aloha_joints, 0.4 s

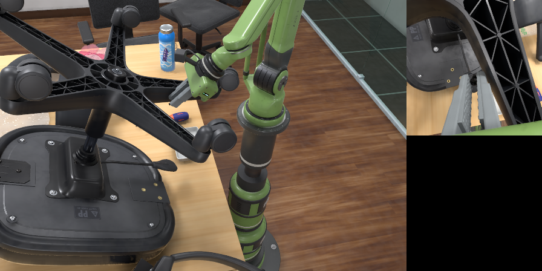R joints -37 -12 140 -68 42 -116, 303 81 339, 65 -13 -74, 2 -98 19, 11. Camera 390 830 957, -16 -70 -70, -98 20 3
[-0.645, -0.216, 2.446, -1.195, 0.733, -2.027, 0.10]

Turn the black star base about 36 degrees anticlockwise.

[-0.458, -0.267, 2.486, -1.074, 0.577, -2.402, 0.00]
